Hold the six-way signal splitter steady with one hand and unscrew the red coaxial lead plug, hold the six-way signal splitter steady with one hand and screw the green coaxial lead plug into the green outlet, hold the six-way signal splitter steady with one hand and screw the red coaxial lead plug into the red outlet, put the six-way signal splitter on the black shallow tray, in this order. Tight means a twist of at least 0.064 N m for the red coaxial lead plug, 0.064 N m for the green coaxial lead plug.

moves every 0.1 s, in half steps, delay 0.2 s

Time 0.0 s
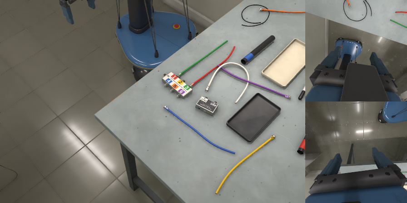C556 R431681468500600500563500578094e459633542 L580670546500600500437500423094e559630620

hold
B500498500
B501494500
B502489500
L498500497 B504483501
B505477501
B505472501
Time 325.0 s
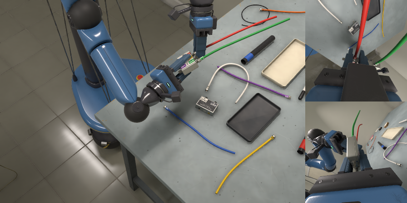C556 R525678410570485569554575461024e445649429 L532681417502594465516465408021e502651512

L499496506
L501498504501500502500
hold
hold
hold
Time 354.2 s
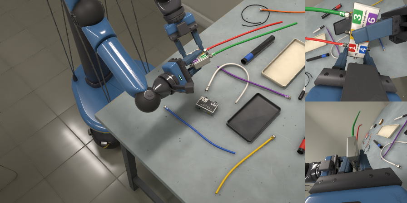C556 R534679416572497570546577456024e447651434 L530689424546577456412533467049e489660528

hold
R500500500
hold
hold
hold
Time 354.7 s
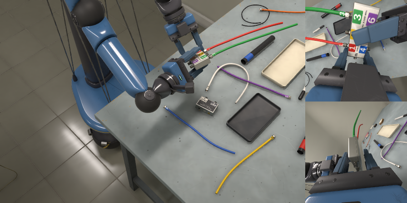C556 R534679415571496570547577456046e447651433 L530689425546577456412533467049e489660527

hold
hold
hold
B501500498
B505498491
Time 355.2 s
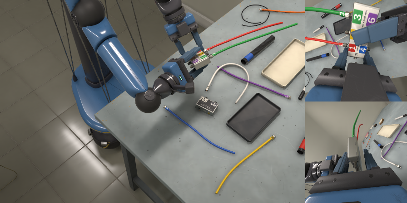C556 R534679415571496570547577456046e447651433 L530689424546577456412533467049e489660527

B511496481
B517495471
B521493462
B525491455
B529490450
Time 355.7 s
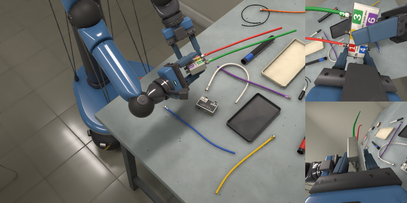C556 R530679407575497566544577454046e445651429 L527688416543577453410533472049e492660521

B531490445
B532489442
B532488441
B532488443
B530489446
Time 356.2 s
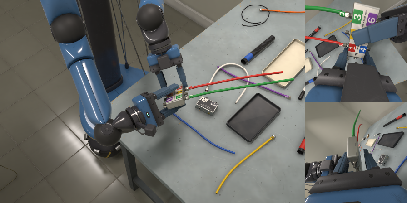C556 R513679375587497550534577446046e433651414 L512689385533577446406533490049e498660495

B527491450
B524492456
B520493464
B515495473
B509497483
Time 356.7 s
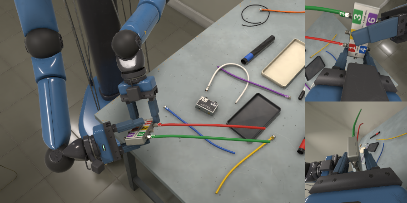C556 R489679347595496531523577441046e419651402 L490689357522577440406533509049e498660468

B504499493
hold
hold
hold
hold
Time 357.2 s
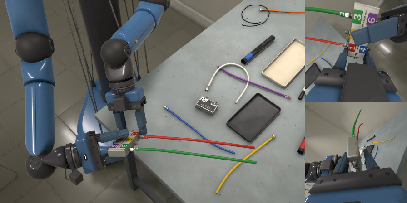C556 R482679340597496526519577439046e415651399 L483689350518577439407533515049e498660460

hold
L499500498500500500500
hold
hold
R475498495
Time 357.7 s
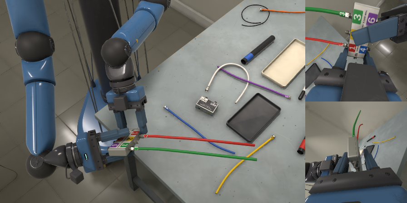C556 R482679341597496526519577439046e415651399 L483689350518577439407533515049e498660460

R449500488
R430502481
R422502480
R431500483
R449500488 L502498503500498500500
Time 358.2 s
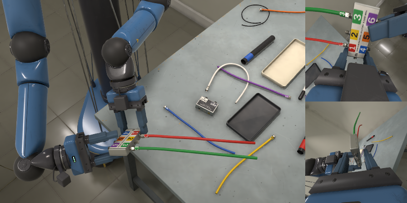C556 R472679338597496526519577439046e411649396 L483689351518577439407533515049e498660460

R472500494 L514500507499490503500
L527500508499482506500
L539502512499474510500
L548504514500466512500
L551506516500462512500
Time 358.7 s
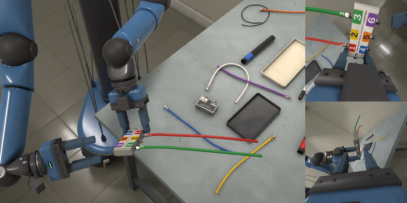C556 R460680335597496526519577439046e406646392 L486689351521578441405531508049e498660461

L553504518500462514500
L554504520500462514500
L553504518500462512500
L553506518500460512500
L554506520502460513500
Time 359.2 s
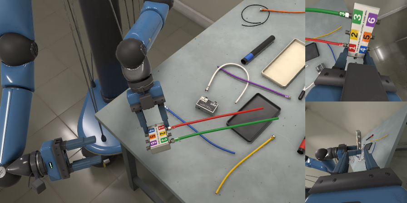C556 R460680335597496526519577439046e406646392 L500691356529582451405518474049e501660461

L553504518502462513500
L553504518499462513500
L553504518499462513500
L551504519500462512500
L550504517500460512500
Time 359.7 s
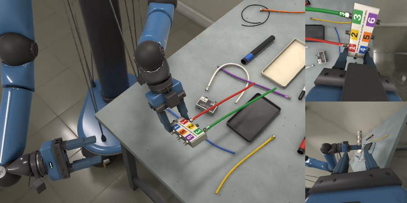C556 R460680335597496526519577439046e406646392 L515693361534587464420507440049e504660460

L551506519502460513500
L551506519502462513500
L551504519500462512500
L550504517500462512500
L550504517502462513500
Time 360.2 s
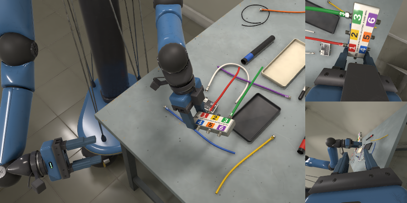C556 R460680335597496526519577439046e406646392 L529695366533592478448499415049e508659457

L550504517502460513500
L550504517500460512500
L550504517500462512500
L548504519502462513500
L548504519502462513500
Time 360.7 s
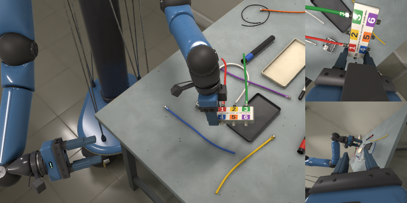C556 R461680335597496526519577439046e406646392 L544697371527596491484495401049e514657453

L550502517502462511500
L550504517502460511500
L549504516500462512500
L547504517502462513500
L547502517502462513500
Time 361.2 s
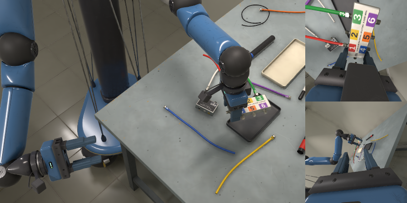C556 R461680335597496526519577439046e406646392 L557699375515599500523497403049e522655450

L546502515500462512500
L543504515500464512500
L537504512502470511500
L530508509503474508500
L522522507501482504500
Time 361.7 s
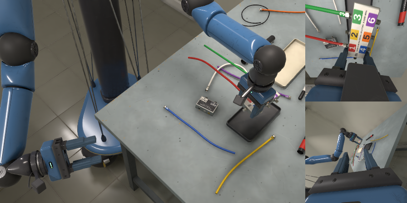C556 R461680335597496526519577439046e406646392 L571701380500600504559504419049e533650446

L515538505499488503500
L507544503
L501542502
L499526503
hold
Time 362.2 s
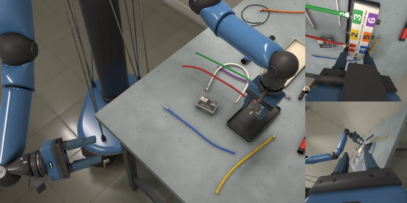C556 R461680335597496526519577439046e406646392 L576709381495600504568506427049e536649446

hold
hold
hold
hold
L500496500
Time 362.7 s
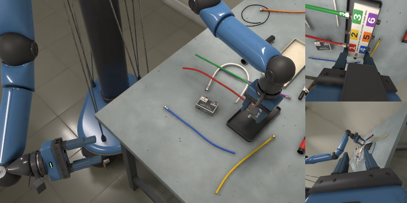C556 R461680335597496526519577439046e406646392 L576713381495600504568506427049e535649446

hold
hold
hold
L500522500
L500546500500498500500
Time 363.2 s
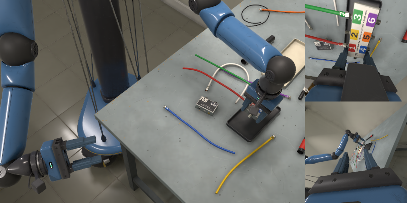C556 R461680335597496526519577439046e406646392 L576712381495600504568506427049e535649446

L501556502
L503558501
L503546501
L500530500
L498522501
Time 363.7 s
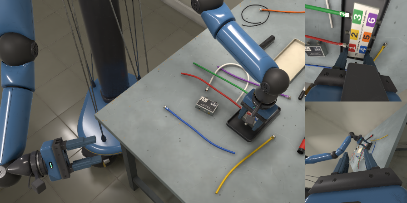C556 R461680335597497526519577439046e406646392 L576726381495600504569507428049e537648444

L498516501
L500506500
hold
hold
L499500503
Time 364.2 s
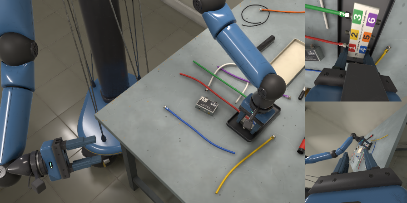C556 R460680335597496526519577439046e406646392 L576731381495600504569506428049e538646442

L499500503500500500510
hold
L500500500
hold
L500496500
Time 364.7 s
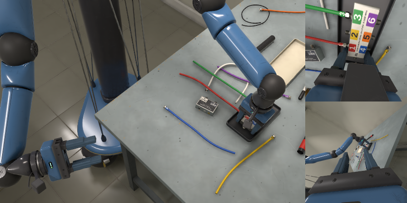C556 R460680335597496526519577439046e406646392 L576731381495600504569506428059e538646442

L500478500
L502456499
L502436499
L500426500
L498424501
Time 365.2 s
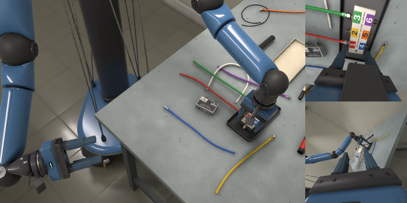C556 R461680335597496526519577439046e406646392 L577724381495600504569506428059e537647444

L498428501
L498440501
L498456501
L498476501
hold
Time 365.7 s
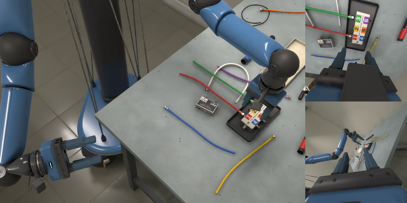C556 R460680335597496526519577439046e406646392 L576705381496600504569506428059e536649446

hold
hold
hold
hold
L501500502
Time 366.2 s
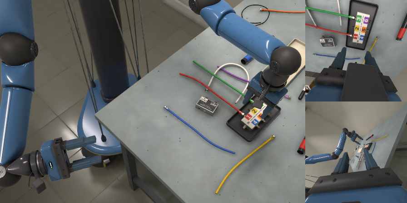C556 R461680335597496526519577439046e406646392 L576704381495600504569506428059e536649446

hold
L500500500
hold
L500500500
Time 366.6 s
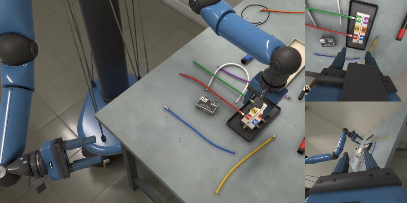C556 R460680335597496526519577439046e406646392 L576704381495600504569506428059e536649446

done
